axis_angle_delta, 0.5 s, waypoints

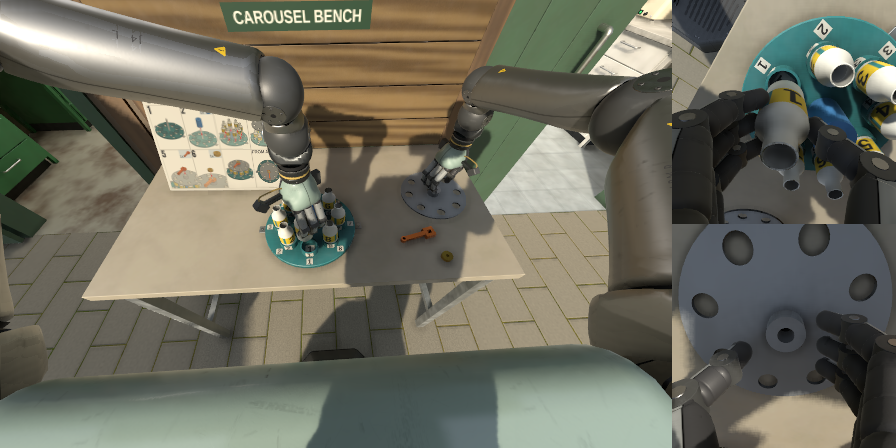R 658 -383 58, 1 1 -100, -36 93 1, 54, tips 0 -36 145, 23 34 147, 0 35 147, -23 35 147. L 456 54 145, -3 0 -100, 83 55 -3, 35, tips 0 26 144, 23 -21 145, 0 -27 147, -23 -20 145. Base. Camera 128 -7 586, 58 -3 -81, -6 -100 0

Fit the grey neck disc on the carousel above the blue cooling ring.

right position: 0.0 0.1 0.1; gripper: 5.5; thumb: 0.0 0.1 0.0; index: 0.0 0.0 0.0; middle: 0.0 0.0 0.0; ring: 0.0 0.0 0.0
left position: -0.2 -0.4 -3.7; rotation: -0.99 0.14 -0.06 0.5; gripper: 2.0; thumb: 0.0 -0.8 -0.2; index: 0.0 0.2 -0.1; middle: 0.0 1.2 -0.3; ring: 0.0 0.0 0.0
base: 0.0 0.0 0.0
